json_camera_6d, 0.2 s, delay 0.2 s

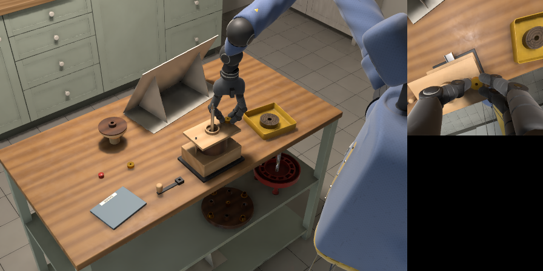R 85 -66 1788, -2 76 64, 98 -12 17, 14, tips 0 -19 175, 15 17 176, -15 18 177. Camera 2122, 1 -76 -64
{"arm": {"position": [0.085, -0.066, 1.788], "rotation": [-0.208, -0.634, 0.745, 0.978, -0.118, 0.173], "gripper": 0.014, "thumb": [0.000, -0.019, 0.175], "index": [0.015, 0.017, 0.176], "middle": [-0.015, 0.018, 0.177]}}

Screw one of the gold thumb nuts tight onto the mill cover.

{"arm": {"position": [0.086, -0.067, 1.788], "rotation": [0.526, -0.542, 0.655, 0.850, 0.353, -0.391], "gripper": 0.000, "thumb": [0.000, -0.003, 0.169], "index": [0.015, 0.005, 0.173], "middle": [-0.015, 0.004, 0.173]}}
